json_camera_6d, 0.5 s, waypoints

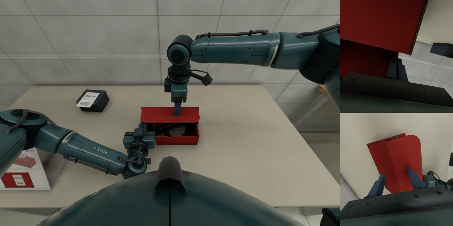R 27 -28 510, -1 64 77, -1 77 -64, 61. L -111 42 572, -2 -61 79, -100 3 0, 2. Base. Head 0 48. Camera 569, 0 -67 -74
{"right": {"position": [0.027, -0.028, 0.510], "rotation": [1.000, 0.017, 0.002, -0.011, 0.768, -0.641], "gripper": 0.061}, "left": {"position": [-0.111, 0.042, 0.572], "rotation": [0.021, 0.792, 0.610, -1.000, 0.028, -0.002], "gripper": 0.002}, "base": [0.000, 0.000, 0.000], "head": [0.000, 0.838]}

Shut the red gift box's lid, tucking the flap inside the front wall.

{"right": {"position": [0.027, -0.018, 0.538], "rotation": [1.000, 0.021, 0.000, -0.017, 0.791, -0.611], "gripper": 0.038}, "left": {"position": [-0.111, 0.041, 0.572], "rotation": [0.024, 0.795, 0.606, -1.000, 0.031, -0.002], "gripper": 0.003}, "base": [0.000, 0.000, 0.000], "head": [-0.001, 0.838]}
